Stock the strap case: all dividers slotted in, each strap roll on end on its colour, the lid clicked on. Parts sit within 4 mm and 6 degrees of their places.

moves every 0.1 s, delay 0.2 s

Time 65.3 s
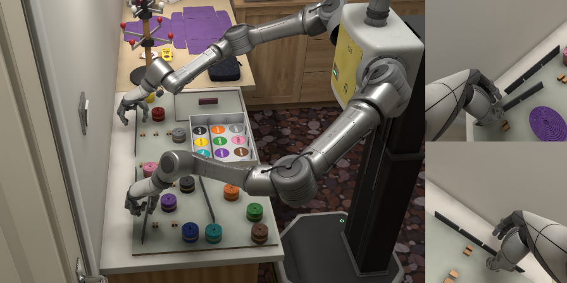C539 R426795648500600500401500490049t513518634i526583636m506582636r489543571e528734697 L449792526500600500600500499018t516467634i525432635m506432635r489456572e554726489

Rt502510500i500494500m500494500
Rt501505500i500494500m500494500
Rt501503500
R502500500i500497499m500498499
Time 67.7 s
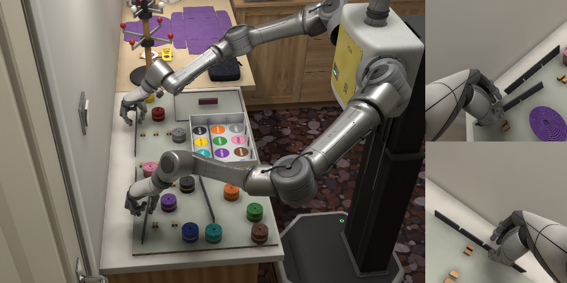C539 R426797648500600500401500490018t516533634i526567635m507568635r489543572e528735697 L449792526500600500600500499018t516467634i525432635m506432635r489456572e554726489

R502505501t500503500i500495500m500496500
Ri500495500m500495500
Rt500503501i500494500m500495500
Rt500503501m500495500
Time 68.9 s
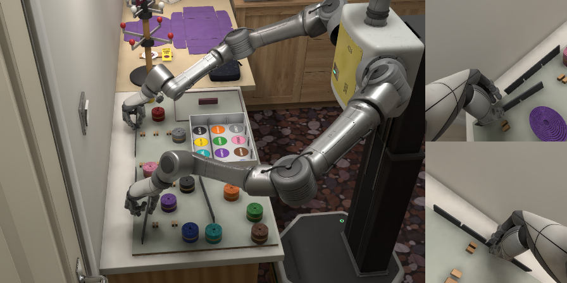C539 R426801648500600501400500491000t517542634i526556636m507556635r489543569e528737695 L448792526500600500600500499018t516467634i525432635m506432635r489456572e554726489

R503474500t501517494r500500497
R506469500t501517494r500501497
R517464496t501517493i497490496r500501497e500486516
R530463493t501518493r500501497
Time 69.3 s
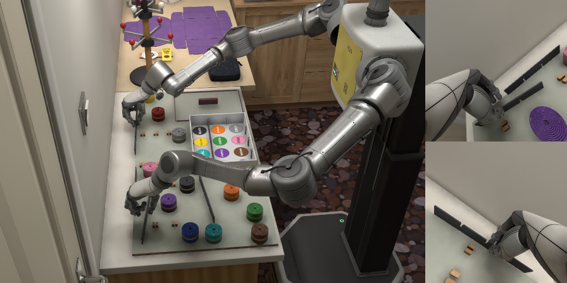C539 R426796648500600501400500491000t517541634i526555636m507556635r489544565e528735697 L448792526500600500600500499018t516467634i525432635m506432635r489456572e554726489

R543472490500499501500t501518493r500501498
R551484489t501518493
R555494488t501517493r500502499
R556497487501500500500t501517493e515509517
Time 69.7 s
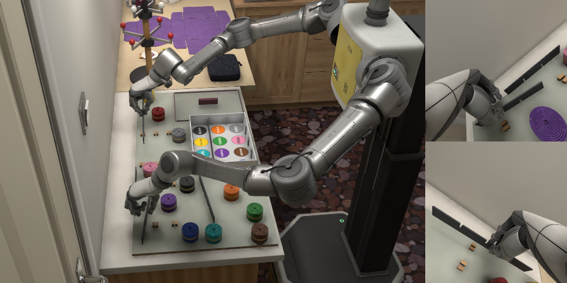C539 R437782645498600501400498490000t517541634i526555636m507556635r489545561e531731707 L449792526500600500600500499018t516467634i525432635m506432635r489456572e554725489

R557500486t501517494e514509514
R557499486501499501500t501517494e513510511
R556499487t501517494e513512508
R556500487t501518494e512513505
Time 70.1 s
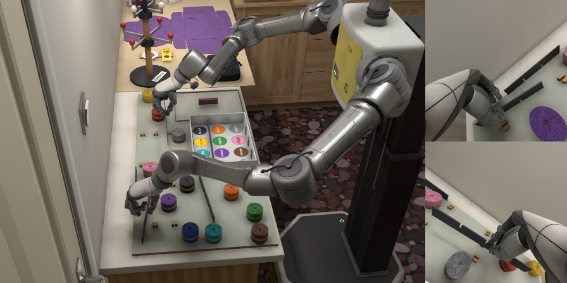C539 R459780640496600502401497490000t517541634i526555636m507556635r489547560e538735715 L449792526500600500600500499018t516467634i525432635m506432635r489456572e554725489

R556500487500500500500t501518494e511514502
R556499486501500501500t501518494e510515500
R557499486501499501500t501518493e509516497
R556500486t501518493e508517494
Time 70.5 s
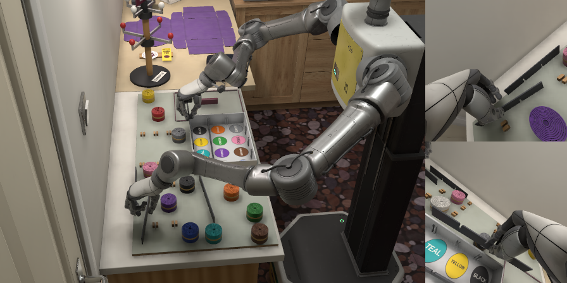C539 R482780634495600502401495489000t517541634i526555636m507556635r489547560e544740719 L449792526500600500600500499018t516467634i525432635m506432635r489456572e554725489

R555501487501499500500t501518493e507519491
R552501488t501517493e506519488
R542503490t501517493e506517488
R531505492500500500500t501517494e505514490
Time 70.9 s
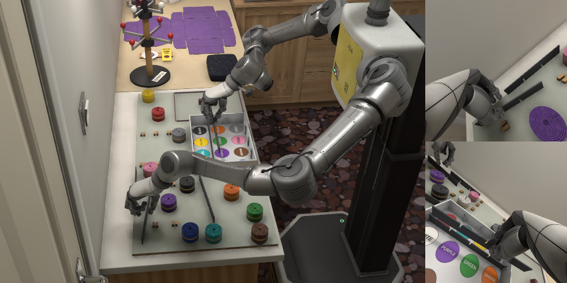C539 R504780629492600503401493488000t517541634i526555636m507556635r489547560e548747717 L449792526500600500600500499018t516467634i525432635m506432635r489456572e554726489

R517504495t501517494e503508494
Rt501517494
R502500500t501518494
Rt501518494
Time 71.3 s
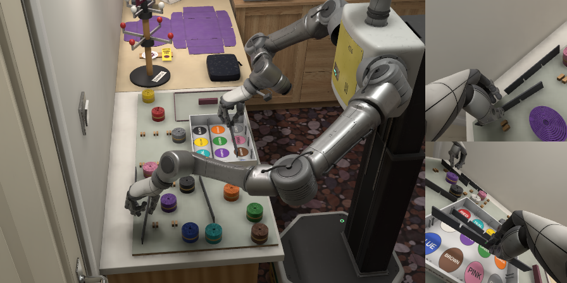C539 R517781626492600503401492488000t517541634i526555636m507556635r489547560e550753714 L449792526500600500600500499018t516467634i525432635m506432635r489456572e554726489

R501499500501500499500t501518494
R499500499501503497500t501518493
R499502499501505496500t501518493
R499504499t500517493
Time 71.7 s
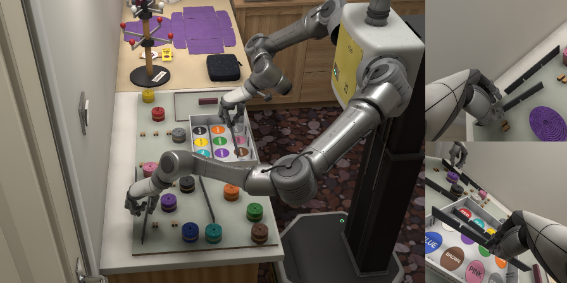C539 R517781626492600503401493488000t517541634i526555636m507556635r489547560e550753713 L449792526500600500600500499018t516467634i525432635m506432635r489456572e554726489

R500505500t500517493
R501505500t500517494
R502505500t500517494
R502504499t500517494
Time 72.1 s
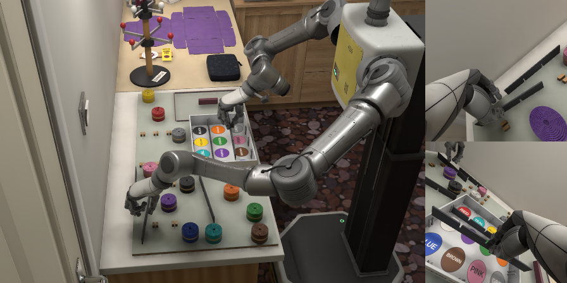C539 R516783625496600504400497493000t517541634i526555636m507556635r489547560e549754711 L448793526500600500600500499018t516467634i525432635m506432635r489456572e554726489

R501502497t500518494
R501501498499500500500t500518494
R501503499498500499500t500518494
R501506501497500499500t500518493
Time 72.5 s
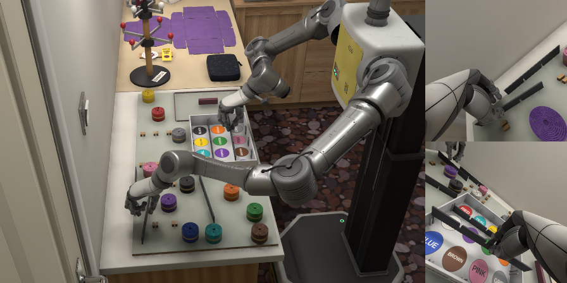C539 R517785625496600504400497493000t517541634i526555636m507556635r489547560e550755711 L449792526500600500600500499018t516467634i525432635m506432635r489456572e554726489

R501509501496500500500t500518493
R501511501t500518493
R501514501t500517493
R501516501t500517493e504502502
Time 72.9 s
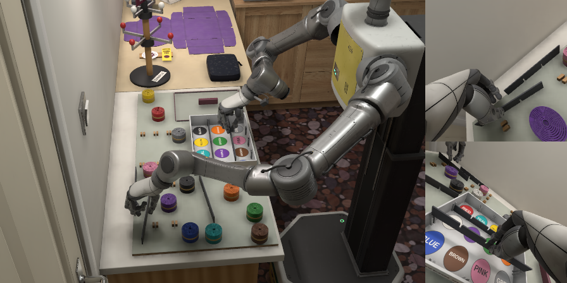C539 R517787624497600501400497493000t517541634i526555636m507556635r489547560e552756712 L449792526500600500600500499018t516467634i525432635m506432635r489456572e554726489

R501517500t500517493e504502502
R501515500t500517494
R502513501t500518494
R501507501t500518494
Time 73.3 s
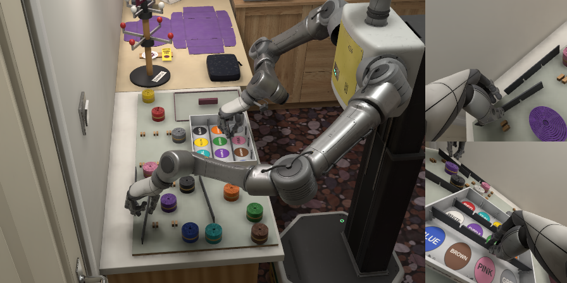C539 R517794625497600500400497493000t517541634i526555636m507556635r489547560e555758714 L449792526500600500600500499018t516467634i525432635m506432635r489456572e554726489

Rt500518494
R501500500t500517494
Rt500517494
Rt500518494
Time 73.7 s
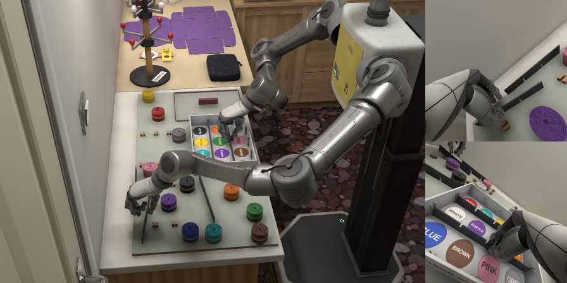C539 R517798625497600500400497493000t517541634i526555636m507556635r489547560e556759714 L449792526500600500600500499018t516467634i525432635m506432635r489456572e554726489

Rt500518494
Rt500509497i499495498m500496498 L502502500t500498500i500503500m500503500
R501499501t500500499i500499500m500499500 L502508500500500501500t501496500i500505500m500505500
Rt500499500i500501500m500501500 L503513499i500505500
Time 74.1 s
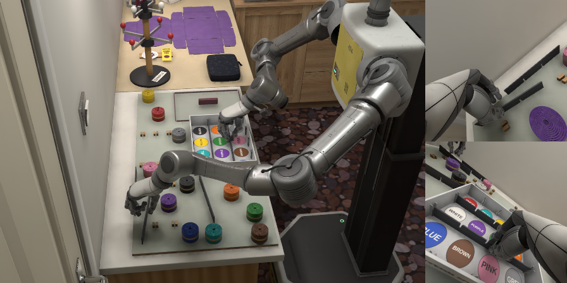C539 R517798625497600500400497493000t517541635i526555636m507556635r489547560e557759714 L449792526500600500600500499018t516467634i525432635m506432635r489456572e554726489

R500498500 L503514499t501497500i500505500m500505500
R501497500t500499500i500502500m500501500 L502509499499500501500t500497500i500505500m500505500
Rm500501500 L502504500t500497501i500505500m500505500
R501493501t499496500i500505500m500505500 Lt500497501i500505500m500505500
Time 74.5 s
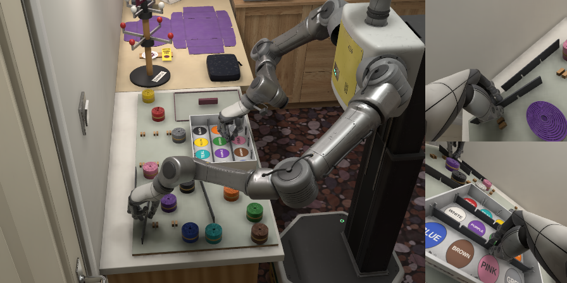C539 R517797625497600500400497493002t517539635i526557636m507557635r489547560e556759714 L449798525500600500600500499008t516462634i526438636m506438635r489456572e555729490

R501484501t499493500i499510500m500509500r500498505 Lt501496500i500505500m500505500
R498476502i499510500m500509500r500497507 Lt501494500
R493473504500499500500t500497500m500506500r500497507e486485503 Lt501492497i499503498m500502498r500500499
R482473511500497499500r500499506 L501499500t501486495i498505497m500504496r500500497
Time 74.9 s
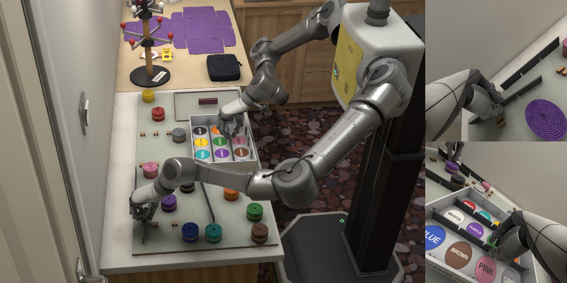C539 R517793625497600500400497493014t516534635i526564636m507564635r489545563e556758714 L449798525499600499600501499001t517460635i526443636m506443636r489456572e555730490

R469474519501494499500i500501499 Lt502481492i497508496m500508495
R459477526501492499500 Lt501483494r500500497
R455481529500491499500t500501500r500500501 Lt501484494i498510496r500500497
R454485529500492499500e496462526 L501495501t501485494r500500497
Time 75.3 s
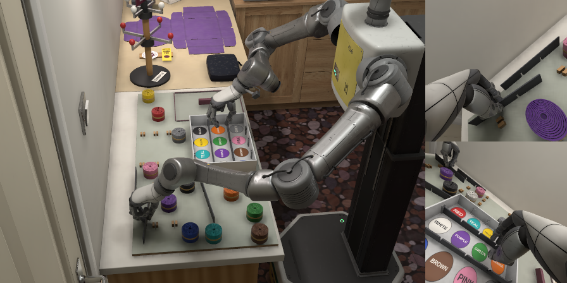C539 R507783630498600500401498487019t516532635i525568635m507568635r489544570e551750719 L449799525499600499600501499000t517457634i525443636m507443635r489456569e555730490

R454487529500492499500 L501488500t501485494r500500497
R459490525499493500500 L502479501501501500500t501484494m498508496r500499497
R469495520499494500500 L504473502501502500500t501484494r500499497
R481498513 L510469511500506500500t501484494r500499497
